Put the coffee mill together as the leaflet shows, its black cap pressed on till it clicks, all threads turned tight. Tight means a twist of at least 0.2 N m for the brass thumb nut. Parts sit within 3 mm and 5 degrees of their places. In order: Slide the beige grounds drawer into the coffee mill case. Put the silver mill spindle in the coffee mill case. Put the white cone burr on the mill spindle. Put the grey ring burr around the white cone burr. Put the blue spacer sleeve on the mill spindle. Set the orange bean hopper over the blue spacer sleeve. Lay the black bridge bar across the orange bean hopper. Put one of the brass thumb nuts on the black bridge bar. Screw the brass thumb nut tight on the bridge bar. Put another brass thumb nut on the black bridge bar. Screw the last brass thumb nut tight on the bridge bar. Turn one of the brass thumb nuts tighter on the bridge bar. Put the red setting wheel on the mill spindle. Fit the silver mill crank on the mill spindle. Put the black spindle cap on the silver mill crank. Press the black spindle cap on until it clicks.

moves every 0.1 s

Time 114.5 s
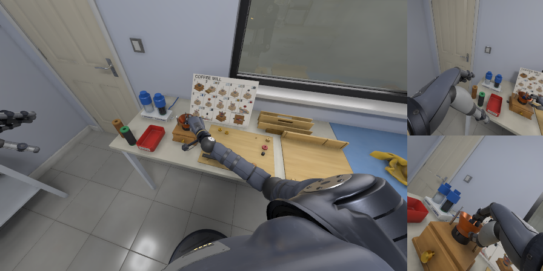C549 R480636390469568566472427562019t515530624i524564626m506564625r490540566l478539560e566626293 L383568313553565554550528418096t515512623i521394624m504394625r487393622l472396602e377595205 E476549

R508469484
R508471486
R504482492
R501494497
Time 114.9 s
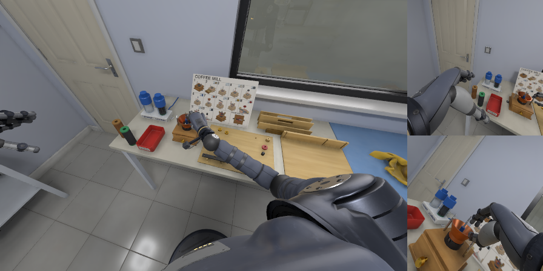C549 R483625384469568566472427562019t515530624i524564626m506564625r490540566l478539560e573623295 L383568313553565554550528418096t515512623i521394624m504394625r487393622l472396602e376595205 E476549

hold
hold
Re503496504
Re509489513
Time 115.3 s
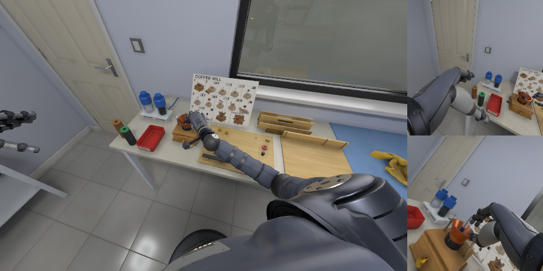C549 R483625384469568566472427562019t515530624i524564626m506564625r490540566l478539560e573623295 L383568313553565554550528418096t515512623i521394624m504394625r487393622l472396602e377595205 E476549

R500499501e514482522
Re515478525
Re514476525
Re512475525
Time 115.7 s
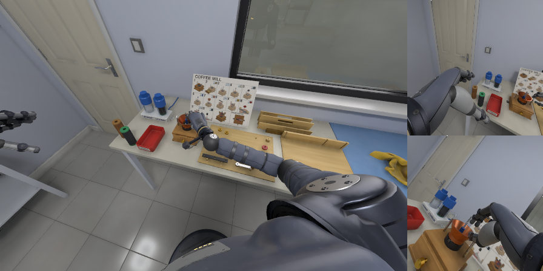C549 R483625384469568566472427562019t515530624i524564626m506564625r490540566l478539560e580614305 L383568313553565554550528418096t515512623i521394624m504394625r487393622l472396602e377595205 E476549

Re510474524
Re507474523
R500500500e505474522
Re503474521
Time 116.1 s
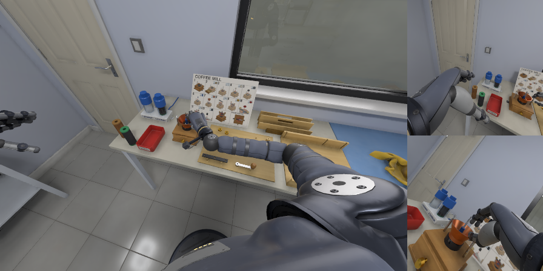C549 R483625384469568566472427562019t515530624i524564626m506564625r490540566l478539560e583603315 L383568313553565554550528418096t515512623i521394624m504394625r487393622l472396602e377595205 E476549

Re501474520
Re499474519
Re498474518
R500500500e496474517
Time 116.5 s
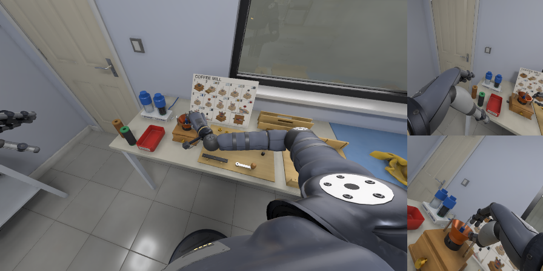C549 R483625384469568566472427562019t515530624i524564626m506564625r490540566l478539560e583591323 L383568313553565554550528418096t515512623i521394624m504394625r487393622l472396602e377595205 E476549

Re494475516
Re493473516
Re493479512
hold
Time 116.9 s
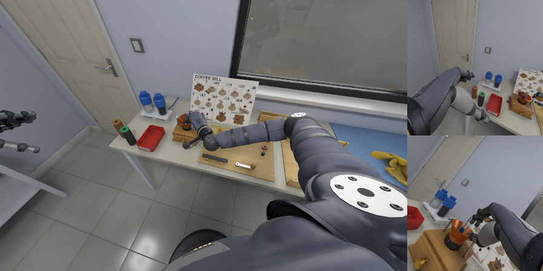C549 R483625384469568566472427562019t515530624i524564626m506564625r490540566l478539560e580581330 L383568313553565554550528418096t515512623i521394624m504394625r487393622l472396602e377595205 E476549

hold
R502501498499501500500t500499501
R508504492494505499500t500491501i500509500m500508500
R514508485489509499500t501491500
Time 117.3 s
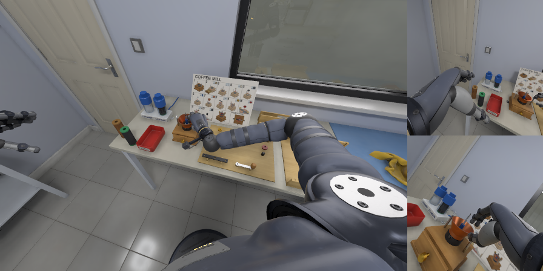C549 R486627382473572563475431568026t514526625i524568626m506567625r490540566l478539560e581581330 L383569313553565554550528418096t515512623i521394624m504394625r487393622l472396602e377595205 E476549

R517510482487510499500m500507500e505498499
R518510482486511499500e504497500
R518510483486511498500t500499500e503499499
R518511482486511498500e503500498
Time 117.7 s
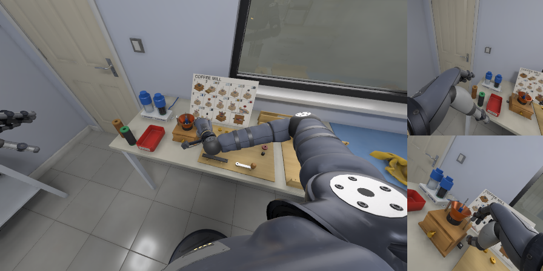C549 R494632373484585550486447584036t515521624i524573626m506572626r490540566l478539560e583580329 L383568313553565554550528418096t515512623i521394624m504394625r487393622l472396602e377595205 E476549

R518511482486511499500
R518510483487511499500
R518510483487511498500
R518511483486511498500
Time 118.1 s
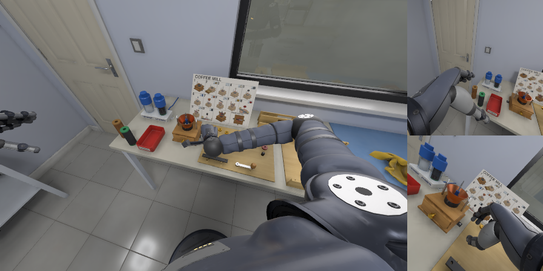C549 R502637365492594534501466594036t515521625i524573626m506572626r490540566l478539560e584581328 L383568313553565554550528418096t515512623i521394624m504394625r487393622l472396602e377595205 E476549

R518511483486511499500
R518511483486511499500e503499499
R518511483486511499500e503499499
R518511483487511498500e504500498
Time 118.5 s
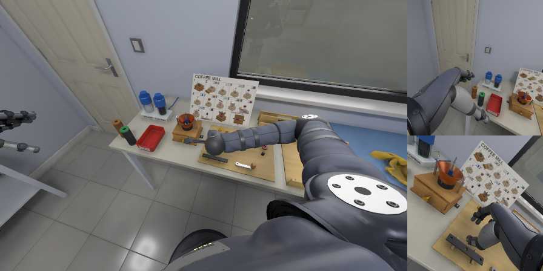C549 R510642357498599515517486598036t515521625i524573626m506572626r490540566l478539560e586581327 L383568313553565554550528418096t515512623i521394624m504394625r487393622l472396602e377595205 E476549

R518511483487511498500
R516512485487511499500
R510513491492507499500
R505514496497502499500
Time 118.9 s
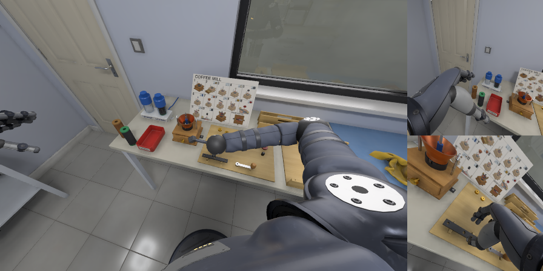C549 R516647351500600500529500596036t515521625i524573626m506572626r490540566l478539560e588582326 L383568313553565554550528418096t515512623i521394624m504394625r487393622l472396602e377595205 E476549

R502511499499500500500
R500506499
R500503499
hold
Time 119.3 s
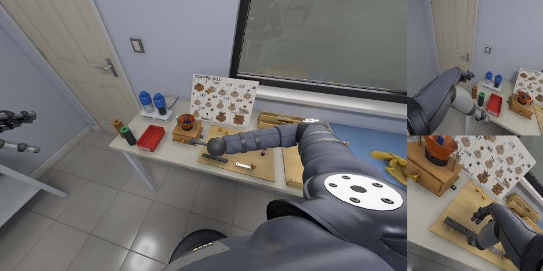C549 R516650350500600500529500596036t515521625i524573626m506572626r490540566l478539560e588583325 L383568313553565554550528418096t515512623i521394624m504394625r487393622l472396602e377595205 E476549

hold
hold
R500508500
R500516500
R500518500
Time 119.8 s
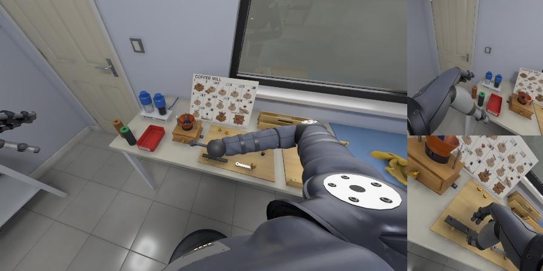C549 R516654350500600500529500596036t515521625i524573626m506572626r490540566l478539560e587585324 L383568313553565554550528418096t515512623i521394624m504394625r487393622l472396602e377595205 E476549

R500515500t500501500i500498500m500499500
R500514500t500506499i499495499m500497499
R500513499t500503500i500497500m500497500e497503500
R500510499t500507499i499496499m500497499l500500499
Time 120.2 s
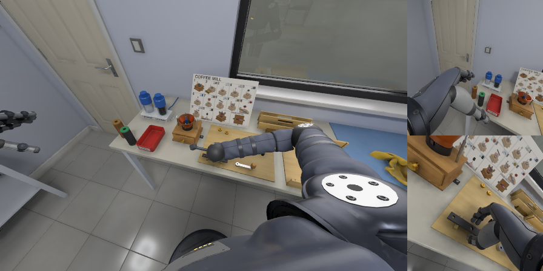C549 R516660350500600500529500596030t515525624i524569625m506570625r490540566l478539560e586587324 L383568313553565554550528418096t515512623i521394624m504394625r487393622l472396602e377595205 E476549

R500506500t500499500i501500500m500501500l501500500
Rt500499500i500501500m500501500
Rm500500501
Rt500503500i500496500m500496500
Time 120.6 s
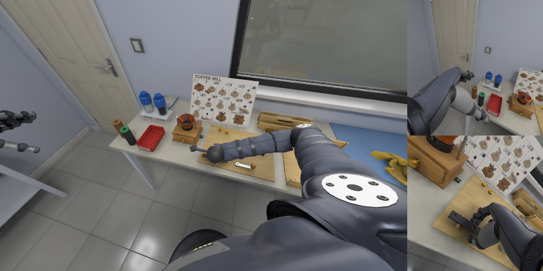C549 R516662350500600500529500596030t515525624i524569625m506570625r490540566l479539559e586588324 L383568313553565554550528418096t515512623i521394624m504394625r487393622l472396602e377595205 E476549

Rt500504500i500495500m500495500
Rt500504500i500495500m500495500
Rt500503500i500495500m500495500
Rt500503500i500495500m500495500
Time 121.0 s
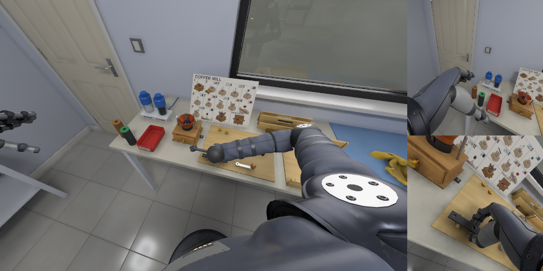C549 R516662350500600500529500596020t515529624i524564626m506564625r490540566l479539559e586588324 L383568313553565554550528418096t515512623i521394624m504394625r487393622l472396602e377595205 E476549

Rt500503500i500494500m500495500
R500500500t500499500i500499500m500497500
Rt500508498i499496498m500497498r500500499l500500499
Rt501517495i498493497m500494497r500500497l500500498
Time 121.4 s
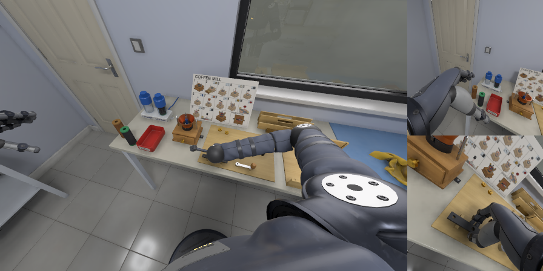C549 R516662350500600500529500596017t515529624i524561625m506561625r490540565l479539559e586588324 L383568313553565554550528418096t515512623i521394624m504394625r487393622l472396602e377595205 E476549

Rt502524492i498490496m499491495l500500497
Rr500500497
Ri499489496m499490495r500500497l501501497
Rm500490496r500500497
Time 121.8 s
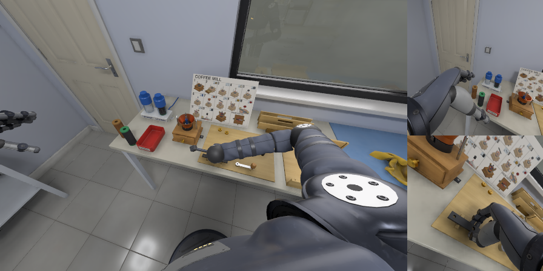C549 R516662350500600500529500596015t515531624i524560625m506561625r490540561l479539555e586588324 L383568313553565554550528418096t515512623i521394624m504394625r487393622l472396602e377595205 E476549

Rr500500497l501501498
Rr500500497l500500498
hold
Rr500501498l500500498
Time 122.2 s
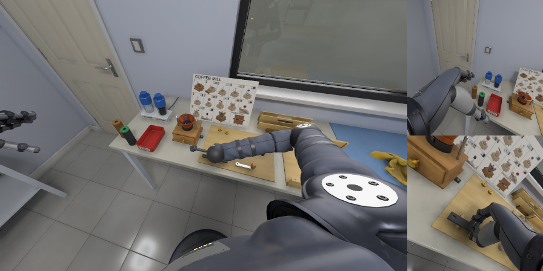C549 R516662350500600500529500596015t515531624i524560625m507561625r490540558l479540553e586588324 L383568313553565554550528418096t515512623i521394624m504394625r487393622l472396602e377595205 E476549

R500498500
R500489500
R499478502r499501499l500501499
R492471509
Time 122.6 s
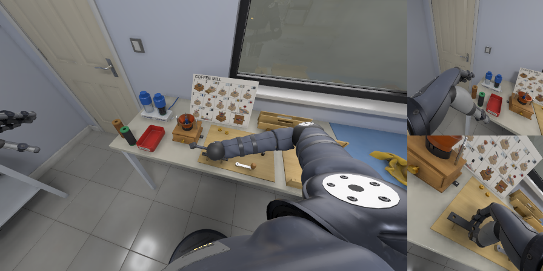C549 R516656351500600500529500596015t515531624i524560625m507561625r490541557l479540552e587586324 L383568313553565554550528418096t515512623i521394624m504394625r487393622l472396602e377595205 E476549

R485468518
R479467524t503522492r500501499l500501499e484487514
R477466529e481486515
R475466530500499500500e477486515
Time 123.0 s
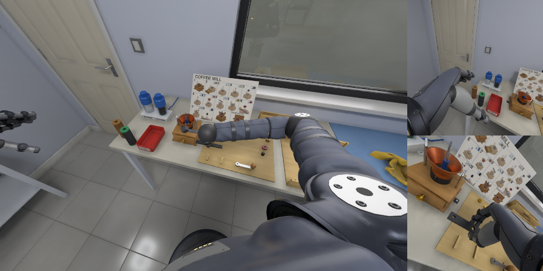C549 R507641362500600500528500596014t515531624i524560625m507561625r490542556l478542551e581581329 L383568313553565554550528418096t515512623i521394624m504394625r487393622l472396602e377595205 E476549

R475466530
R476466529
R476466530
R475468531
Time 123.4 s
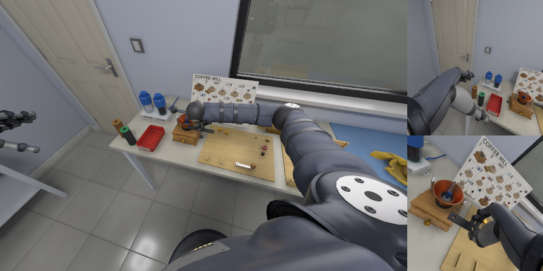C549 R496626376500600499528501596014t515531624i524560625m507561625r490542556l478542551e570576335 L383568313553565554550528418096t515512623i521394624m504394625r487393622l472396602e377595205 E476549

R474470532500499500500
R472473533e468484509
R471478535e463484508
R469486537
